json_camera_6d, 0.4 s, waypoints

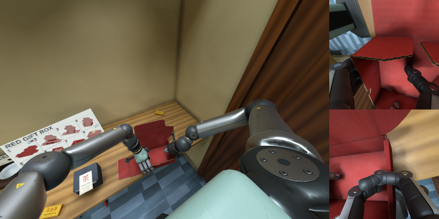R 32 280 779, -28 45 85, 94 -7 34, 6, tips 0 2 137, 23 -22 98, 0 25 147, -23 27 147. L -99 349 720, 37 79 48, -22 -43 87, 71, tips 0 52 144, 23 -37 147, 0 -37 147, -23 -34 147. Base. Camera 1550, 0 -75 -66
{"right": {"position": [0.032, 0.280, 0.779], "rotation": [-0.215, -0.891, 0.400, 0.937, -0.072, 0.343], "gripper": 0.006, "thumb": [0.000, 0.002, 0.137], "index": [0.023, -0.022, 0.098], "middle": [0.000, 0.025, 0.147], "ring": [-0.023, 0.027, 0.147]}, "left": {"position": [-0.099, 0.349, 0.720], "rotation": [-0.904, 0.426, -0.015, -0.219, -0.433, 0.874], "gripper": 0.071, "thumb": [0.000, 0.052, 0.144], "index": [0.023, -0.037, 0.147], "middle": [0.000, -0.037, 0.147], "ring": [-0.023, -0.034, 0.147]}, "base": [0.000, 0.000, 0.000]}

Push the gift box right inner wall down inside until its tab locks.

{"right": {"position": [0.031, 0.283, 0.780], "rotation": [-0.228, -0.890, 0.394, 0.947, -0.109, 0.303], "gripper": 0.000, "thumb": [0.000, 0.016, 0.126], "index": [0.023, -0.022, 0.097], "middle": [0.000, 0.013, 0.144], "ring": [-0.023, 0.009, 0.142]}, "left": {"position": [-0.099, 0.357, 0.721], "rotation": [-0.902, 0.431, -0.017, -0.214, -0.413, 0.885], "gripper": 0.074, "thumb": [0.000, 0.055, 0.146], "index": [0.023, -0.036, 0.147], "middle": [0.000, -0.036, 0.147], "ring": [-0.023, -0.030, 0.147]}, "base": [0.000, 0.000, 0.000]}
